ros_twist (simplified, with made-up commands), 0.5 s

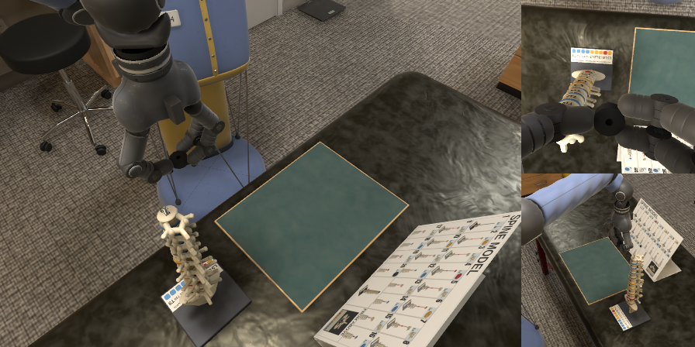R 721 -167 1125, -1 0 -100, -31 95 1, 18, tips 0 -23 159, 15 18 160, -15 18 160. Base. Camera 1097 -186 1551, -56 23 -79, 41 91 -3

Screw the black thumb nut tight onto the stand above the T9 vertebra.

twist: {linear: {x: 0.096, y: -0.081, z: -0.027}, angular: {x: 0.00, y: 0.00, z: 0.00}}
gripper: {position: 0.003}
thumb: {thumb_x: 0.000, thumb_y: 0.000, thumb_z: 0.000}
index: {index_x: 0.000, index_y: 0.000, index_z: 0.000}
middle: {middle_x: 0.000, middle_y: 0.000, middle_z: 0.000}
cmd_vel: {linear: {x: 0.000, y: 0.000}, angular: {z: 0.000}}
